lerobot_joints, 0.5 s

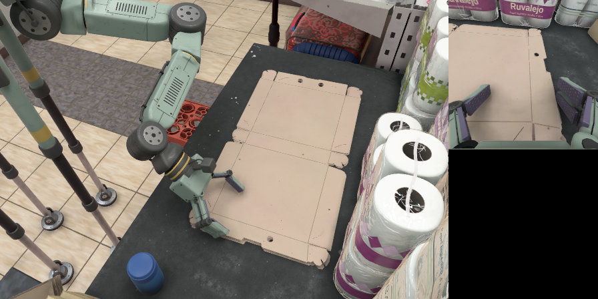R joints 16 78 101 113 -25 -80 86, 467 -567 15, 49 -58 -64, -72 -69 8, 116. Torso joints 578. Camera 319 -957 735, 22 60 -77, 91 -41 -6
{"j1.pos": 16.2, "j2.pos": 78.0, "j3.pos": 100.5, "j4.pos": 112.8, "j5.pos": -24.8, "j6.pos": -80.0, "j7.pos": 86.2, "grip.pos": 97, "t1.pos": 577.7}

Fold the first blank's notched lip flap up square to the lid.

{"j1.pos": 14.8, "j2.pos": 77.4, "j3.pos": 100.6, "j4.pos": 113.3, "j5.pos": -24.9, "j6.pos": -77.8, "j7.pos": 86.1, "grip.pos": 92, "t1.pos": 577.3}
